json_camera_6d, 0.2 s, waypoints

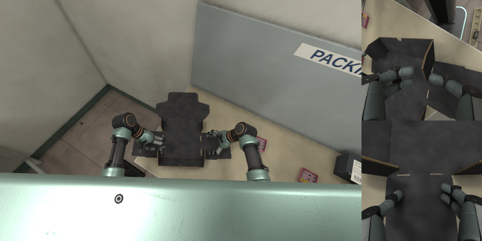R 162 130 845, -49 35 80, 3 -91 42, 78, tips 0 -48 146, 12 47 147, -12 47 147. L -111 141 765, 48 57 67, -88 29 38, 26, tips 0 22 129, 12 -22 131, -12 -21 131. Base. Head 2 62. Camera 1629, 0 -47 -88
{"right": {"position": [0.162, 0.130, 0.845], "rotation": [-0.872, -0.223, -0.435, 0.025, -0.909, 0.416], "gripper": 0.078, "thumb": [0.000, -0.048, 0.146], "index": [0.012, 0.047, 0.147], "middle": [-0.012, 0.047, 0.147]}, "left": {"position": [-0.111, 0.141, 0.765], "rotation": [-0.026, 0.767, -0.641, -0.878, 0.289, 0.381], "gripper": 0.026, "thumb": [0.000, 0.022, 0.129], "index": [0.012, -0.022, 0.131], "middle": [-0.012, -0.021, 0.131]}, "base": [0.000, 0.000, 0.000], "head": [0.032, 1.084]}

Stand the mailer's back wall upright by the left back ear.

{"right": {"position": [0.163, 0.137, 0.855], "rotation": [-0.874, -0.222, -0.432, 0.028, -0.911, 0.412], "gripper": 0.074, "thumb": [0.000, -0.044, 0.146], "index": [0.012, 0.046, 0.147], "middle": [-0.012, 0.049, 0.147]}, "left": {"position": [-0.111, 0.106, 0.761], "rotation": [-0.032, 0.757, -0.653, -0.878, 0.291, 0.381], "gripper": 0.028, "thumb": [0.000, 0.023, 0.130], "index": [0.012, -0.023, 0.131], "middle": [-0.012, -0.022, 0.131]}, "base": [0.000, 0.000, 0.000], "head": [0.032, 1.083]}
